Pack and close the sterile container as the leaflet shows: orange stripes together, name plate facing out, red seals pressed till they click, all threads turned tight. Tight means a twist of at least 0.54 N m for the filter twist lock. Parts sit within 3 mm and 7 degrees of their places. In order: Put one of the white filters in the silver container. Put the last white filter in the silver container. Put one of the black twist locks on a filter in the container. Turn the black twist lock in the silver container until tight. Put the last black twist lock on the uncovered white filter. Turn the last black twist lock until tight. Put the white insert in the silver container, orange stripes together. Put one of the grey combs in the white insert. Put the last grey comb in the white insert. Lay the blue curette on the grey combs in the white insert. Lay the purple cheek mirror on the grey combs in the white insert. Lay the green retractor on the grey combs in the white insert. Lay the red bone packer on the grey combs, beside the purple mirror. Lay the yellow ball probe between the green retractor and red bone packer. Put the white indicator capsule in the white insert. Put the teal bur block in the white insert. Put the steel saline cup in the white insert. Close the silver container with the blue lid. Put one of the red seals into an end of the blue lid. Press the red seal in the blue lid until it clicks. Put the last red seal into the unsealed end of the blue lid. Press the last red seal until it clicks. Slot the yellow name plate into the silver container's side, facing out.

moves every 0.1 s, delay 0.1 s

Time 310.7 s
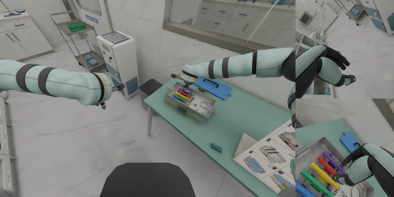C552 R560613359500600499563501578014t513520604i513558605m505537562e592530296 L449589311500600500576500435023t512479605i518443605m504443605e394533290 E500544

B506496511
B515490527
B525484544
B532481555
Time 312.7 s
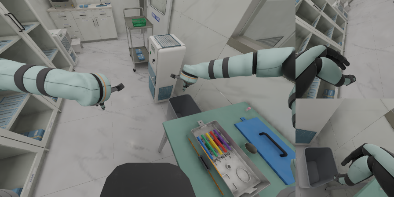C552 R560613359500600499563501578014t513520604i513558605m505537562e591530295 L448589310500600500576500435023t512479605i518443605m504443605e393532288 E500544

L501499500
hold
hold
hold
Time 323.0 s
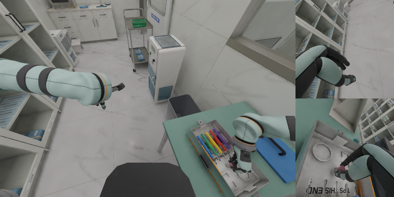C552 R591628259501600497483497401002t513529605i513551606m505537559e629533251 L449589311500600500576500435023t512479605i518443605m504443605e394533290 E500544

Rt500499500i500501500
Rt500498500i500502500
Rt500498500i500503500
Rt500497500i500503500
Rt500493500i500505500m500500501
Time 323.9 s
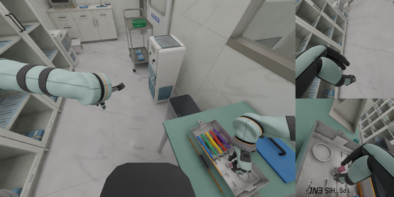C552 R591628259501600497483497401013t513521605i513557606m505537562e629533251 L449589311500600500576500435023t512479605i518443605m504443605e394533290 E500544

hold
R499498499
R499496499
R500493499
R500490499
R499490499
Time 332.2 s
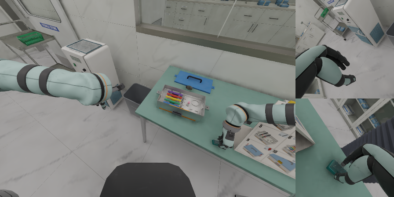C552 R595639284503599513471514405011t512523605i513556605m505537561e626539262 L449589311500600500576500435023t512479605i518443605m504443605e394533290 E500544

hold
R499486499
R499471499
R499458499
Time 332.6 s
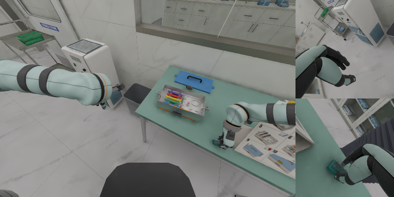C552 R595637284503599513471514405011t512523604i512557606m506537559e626538261 L449589311500600500576500435023t512479605i518443605m504443605e394533290 E500544

R499450500500498500500
R497454505499489500500
R494464511499479500500
R492476515500473500500
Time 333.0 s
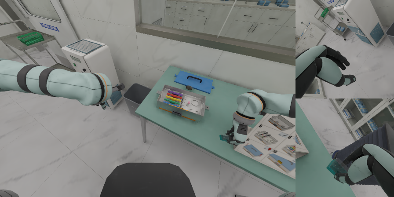C552 R595618285502599514478514403011t512523604i512557606m506537559e628530253 L449589311500600500576500435023t512479605i518443605m504443605e394533291 E500544

R492486515500471500500
R492492515500471500500e488494524
R492494514500470499500
R492494514500470499500
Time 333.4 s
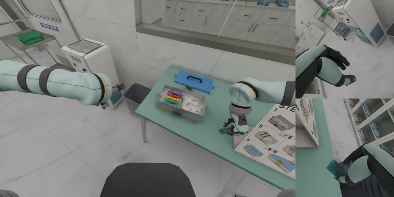C552 R591611292496599513520514403011t512523604i512557606m506537559e624527260 L449589311500600500576500435023t512479605i518443605m504443605e394533290 E500544

R491495514500471500500
R491497514500471500500
R492498515500470500500
R492498515501470500500
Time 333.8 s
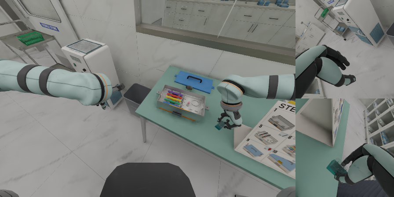C552 R588610299491599510561513422011t512523604i512557606m506537559e619525269 L449589311500600500576500435023t512479605i518443605m504443605e394533290 E500544

R492498514501471500500
R492498514500471500500
R492498515500471501500
R492498515501471501500
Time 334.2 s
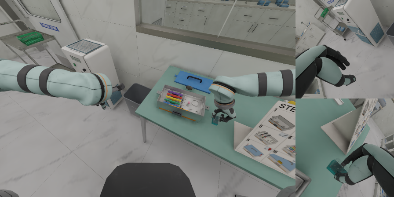C552 R584610306488599505590513458011t512523604i512557606m506537559e615523274 L449589311500600500576500435023t512479605i518443605m504443605e394533290 E500544

R492499514501471500500e492492506
R492499514501470500500e491493506
R492498515500471500500e496496503
R492498515500471500500
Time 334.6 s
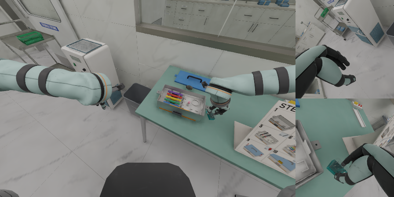C552 R581609312486599499599514502011t512523604i512557606m506537559e612520276 L449589311500600500576500435023t512479605i518443605m504443605e394533290 E500544

R492499515501471500500
R491500514501471501500
R491500514500470501500
R492500514501470500500
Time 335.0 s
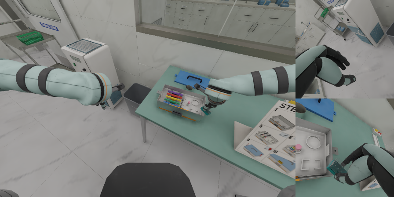C552 R577610319488599493588514545011t512523604i512557606m506537559e611520277 L449589311500600500576500435023t512479605i518443605m504443605e394533290 E500544

R492501514501471500500
R492503514500472501500
R493505513500474501500
R494507509501480501500
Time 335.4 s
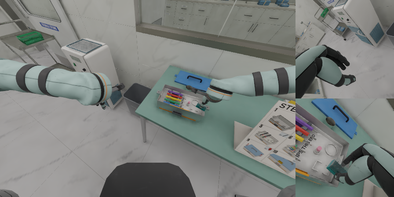C552 R574611326492599488559514579011t512523604i512557606m506537559e612521276 L449589311500600500576500435023t512479605i518443605m504443605e394533290 E500544

R496507506501487501500
R498504503500494500500
R499500500500498500500
hold
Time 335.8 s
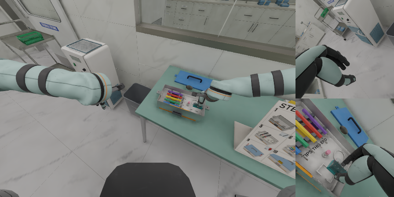C552 R572614329495599487540514590011t512523604i512557606m506537559e612523277 L449589311500600500576500435023t512479605i518443605m504443605e394533290 E500544

hold
R502500499496500505500
R503504501492500511500
R502512502492500512500
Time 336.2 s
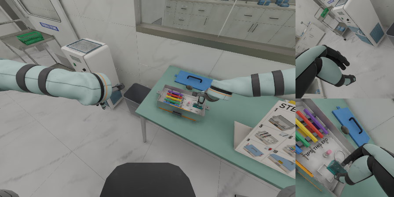C552 R572615329492598484539518590011t512523604i512557606m506537559e613523276 L449589311500600500576500435023t512479605i518443605m504443605e394533290 E500544

R502519501493499510500
R501522500496499506500
R500521499e495510510
R499515498e495508509
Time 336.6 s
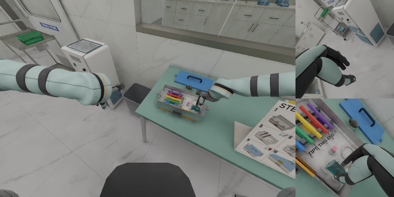C552 R573623330478594474535532588011t512523604i512557606m506537559e614528277 L449589311500600500576500435023t512479605i518443605m504443605e394533290 E500544

R499508498
R502503498
R502500499500501499500
R500500500498501495500
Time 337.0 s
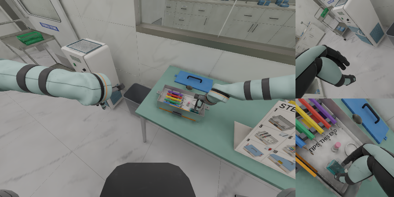C552 R573628330477594474535532588011t512523604i512557606m506537559e614531278 L449589311500600500576500435023t512479605i518443605m504443605e394533290 E500544

R497500501496500491500
R497499502497500493500
R499499501500500496500
R499499498505500496500
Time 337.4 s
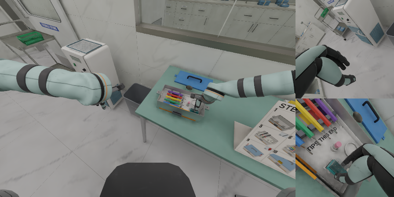C552 R573629330486594470538533586011t512523604i512557606m506537559e610530283 L449589311500600500576500435023t512479605i518443605m504443605e394533290 E500544

R499499495511500495500
R498500494513500495500
R497501495511500495500
R498501497506500497500
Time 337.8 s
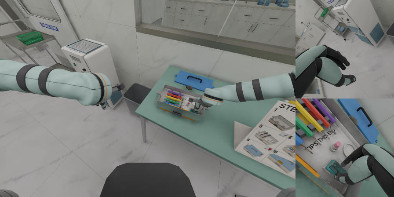C552 R573629330492598483540518590011t512523604i512557605m506537559e610531283 L449589311500600500576500435023t512479605i518443605m504443605e394533290 E500544

R499501498
hold
hold
hold
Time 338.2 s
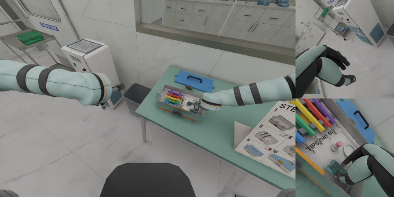C552 R572630329495599488541513591011t512523604i512557605m506537559e610532283 L449589311500600500576500435023t512479605i518443605m504443605e394533290 E500544

Rt500502500i500498500
Rt499500500i500499500
Rt500499500i500501500
Rt500498500i500502500
Rt500498500i500502500
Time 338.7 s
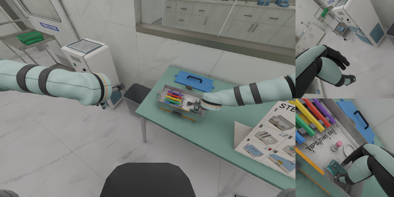C552 R572630329495599488541513591012t512522605i512557606m506537559e610532283 L449589311500600500576500435023t512479605i518443605m504443605e394533290 E500544

Rt500497500i500503500
Rt500496500i500503500m500500501
Rm500500502
hold
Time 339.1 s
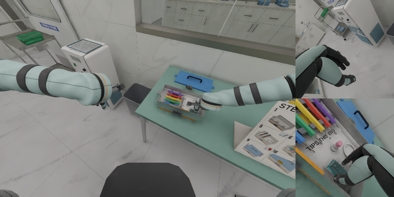C552 R572630329495599488541513591017t512519605i512561606m505537559e610532283 L449589311500600500576500435023t512479605i518443605m504443605e394533290 E500544

Rt501499500m500500502
hold
Rm500500502
R499498499
R499496499
R500493499
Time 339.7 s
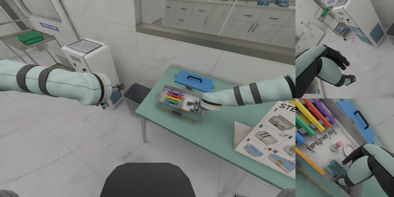C552 R572630329495599488540513591019t513517605i512562606m506537562e610532283 L449589311500600500576500435023t512479605i518443605m504443605e394533290 E500544

R500489499
R500489498
hold
R500497499
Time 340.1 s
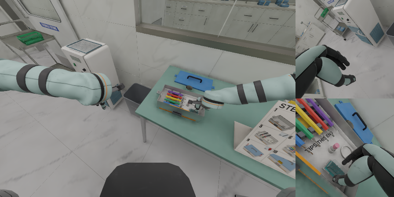C552 R572626329495599488541513591019t513517605i512562606m506537563e610529282 L449589311500600500576500435023t512479605i518443605m504443605e394533290 E500544

hold
hold
R499488499t500496500i500504500
R500477502t500490500i500509500
R502471513501501500500t500485500i500514500
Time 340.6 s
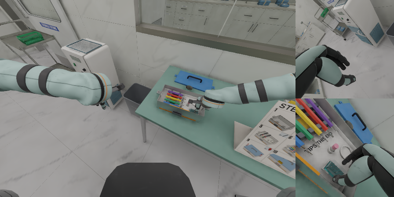C552 R572624329495599488540513591020t513517605i512563606m506537563e611528281 L449589311500600500576500435023t512479605i518443605m504443605e394533290 E500544

R504471527502501499500t500487500i500512500
R506479539503502499500
R506488546503503499500e483498516
R507493550503503498500
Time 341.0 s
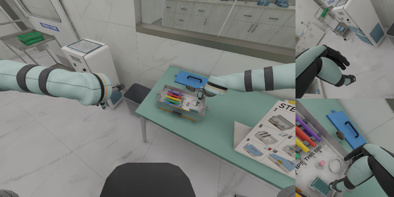C552 R574614341495599491542510590042t513502605i512577606m506537563e609523281 L449589311500600500576500435023t512479605i518443605m504443605e394533290 E500544

R507496551504503498500
R507499550504503498500
R507502549504503498500
R507507548504503498500
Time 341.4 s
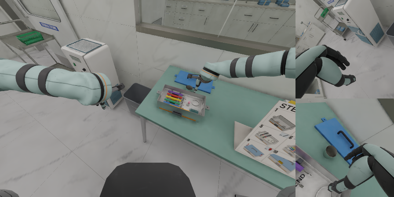C552 R578612363498600495547506588044t513500605i512578606m506537563e600527290 L449589311500600500576500435023t512479605i518443605m504443605e394533290 E500544

R507514545504502498500
R505525532504502499500
R503534517
R501531507
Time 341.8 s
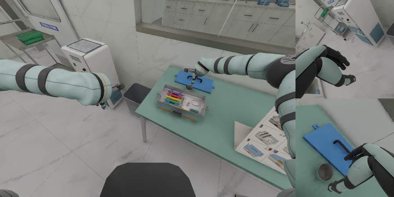C552 R581619382499600499550501587044t513500605i512578606m506537563e590539298 L449589311500600500576500435023t512479605i518443605m504443605e394533290 E500544

R500523501
R500512498
hold
hold
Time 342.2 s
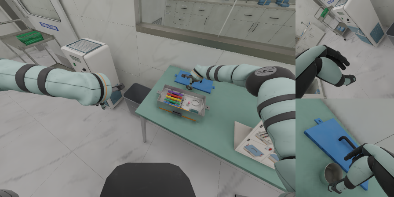C552 R581629384499600500550500586044t513500605i512578606m506537563e586548300 L449589311500600500576500435023t512479605i518443605m504443605e394533290 E500544

hold
R499505498500499499500
R499512497
R500512497
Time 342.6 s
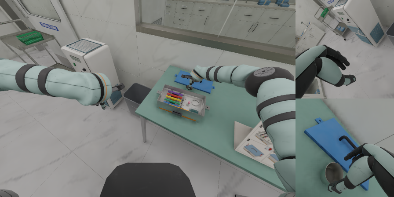C552 R581631384500600500550500587044t513500605i512578606m506537563e586549301 L449589311500600500576500435023t512479605i518443605m504443605e394533290 E500544

R500509498
R499507498
R500506498
hold
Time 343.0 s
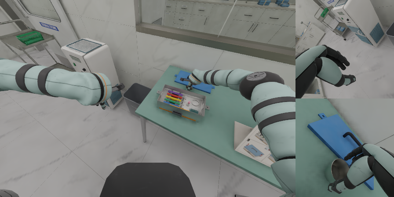C552 R581636384500600500550500587044t513500605i512578606m506537563e585553301 L449589311500600500576500435023t512479605i518443605m504443605e394533290 E500544

hold
R499498499t500502500
Rt500504500i501498500
hold
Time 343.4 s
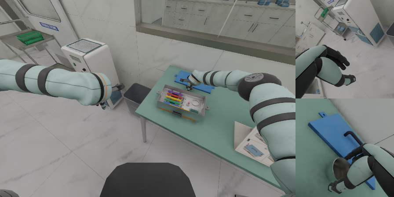C552 R581637384500600500550500587044t513501605i512578606m506537563e584554301 L449589311500600500576500435023t512479605i518443605m504443605e394533290 E500544

Rt500504500
Rt500503500i500498500
Rt500503500
Rt500503500i500498500
Rt500503500
Rt500503500i500498500
Rt500503500
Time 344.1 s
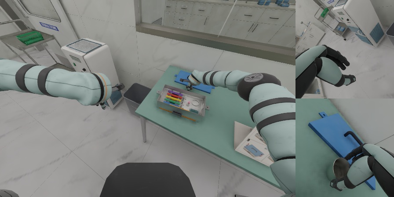C552 R581637384500600500550500587034t513508605i513574606m506537563e584554301 L449589311500600500576500435023t512479605i518443605m504443605e394533290 E500544

Rt500503500i500498500
Rt500504500
Ri500498499
Rt500503500
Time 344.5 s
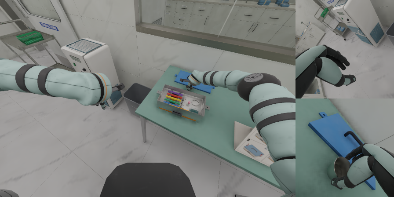C552 R581637384500600500550500587030t513512605i513572606m506537563e584554301 L449589311500600500576500435023t512479605i518443605m504443605e394533290 E500544

Rt500499500i500501500
R500498498t500502499i500498500m500500498
Rm500500497
Rt500503500i500496500
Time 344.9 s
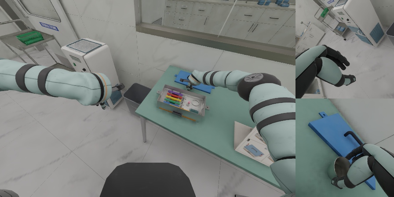C552 R581637384500600500550500587029t513512604i513571605m506537562e584554301 L449589311500600500576500435023t512479605i518443605m504443605e394533290 E500544

Rt500504500m500500498
Rm500500498
hold
hold
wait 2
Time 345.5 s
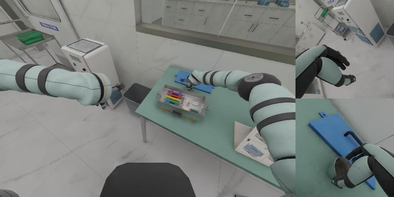C552 R581637384500600500550500587028t513513604i513571605m506537558e584554301 L449589311500600500576500435023t512479605i518443605m504443605e394533290 E500544

R500497498
hold
hold
hold
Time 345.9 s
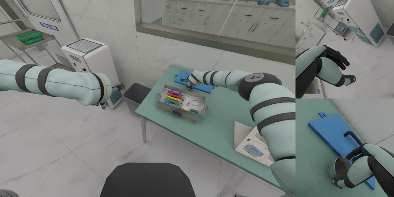C552 R581637384500600500550500587028t513513604i513571605m506537558e584554301 L449589311500600500576500435023t512479605i518443605m504443605e394533290 E500544

R500488498
R500476498
R500463498
R500454497
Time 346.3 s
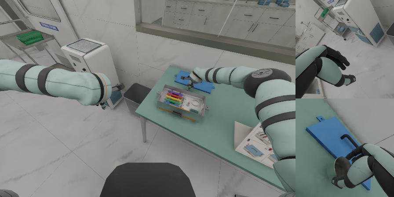C552 R581630384500600500550500587028t513513604i513571605m506537558e586550300 L449589311500600500576500435023t512479605i518443605m504443605e394533290 E500544

R499451492500503500500
R499454484500508500500
R500466469499516500500
R501480456499523500500
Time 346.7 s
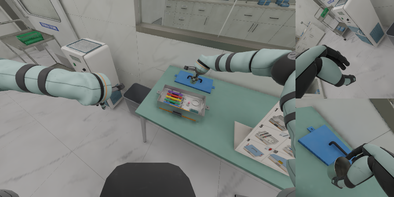C552 R581611379500600501557499582028t513513604i513571605m506537558e591534297 L449589311500600500576500435023t512479605i518443605m504443605e394533290 E500544

R501491450500526500500
R501497449499527500500
R501502452499526500500
R500506457499523500500
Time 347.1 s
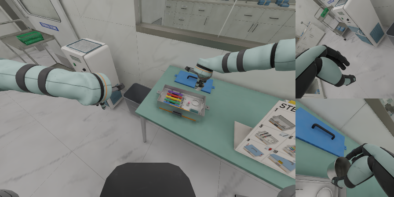C552 R581608358500600501584499555028t513513604i513571605m506537558e595523292 L449589311500600500576500435023t512479605i518443605m504443605e394533290 E500544

R500510469499516500500
R501512482499510500500
R501508491
R500502496
